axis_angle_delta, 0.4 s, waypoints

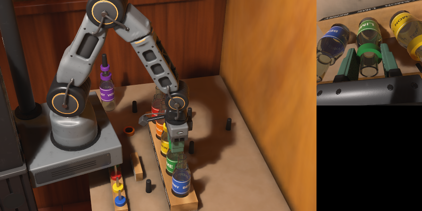R 346 -134 171, 0 0 -100, 18 98 0, 42. Base. Camera -97 -1098 1178, 29 72 -63, 93 -37 0

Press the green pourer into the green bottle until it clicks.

position: 0.0 0.0 0.0; rotation: -0.38 -0.92 -0.03 0.1; gripper: 6.5
base: 0.0 0.0 0.0
